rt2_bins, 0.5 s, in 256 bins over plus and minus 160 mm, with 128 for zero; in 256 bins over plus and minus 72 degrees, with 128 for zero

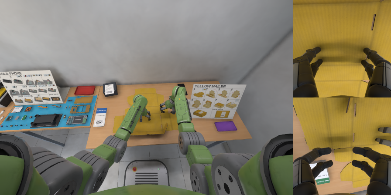R 527 -168 62, 2 15 -99, -3 99 15, 47, tips 18 -31 131, 18 32 131, -18 32 131, -18 -31 131. L 487 41 17, 1 0 -100, 0 100 0, 108, tips 19 62 147, 18 -62 147, -18 -62 147, -18 62 147. Base. Head 0 55. Camera 101 -1 858, 57 0 -82, 0 -100 0

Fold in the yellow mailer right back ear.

0 154 124 123 131 131 130 160 128 128 128 128 128 128 128 128 128 128 128 128 128 128 128 128 128 128 66 127 128 128 128 128 128 128 128 128 128 128 128 128 128 128 128 128
